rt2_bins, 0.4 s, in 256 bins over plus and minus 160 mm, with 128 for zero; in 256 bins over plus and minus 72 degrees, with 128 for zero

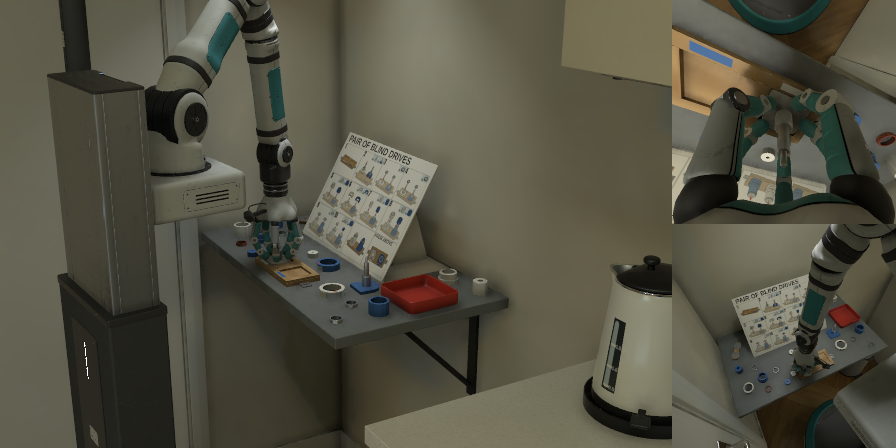R 380 149 35, 0 0 -100, 58 82 0, 40, tips 0 -28 146, 27 -9 146, 17 22 146, -17 23 146, -27 -8 146. Base. Camera -678 -1673 792, 53 79 -31, 83 -56 -1

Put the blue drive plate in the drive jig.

0 129 127 166 128 128 128 189 128 128 128 128 128 128 128 128 128 128 128 128 128 128 128 128 128 128
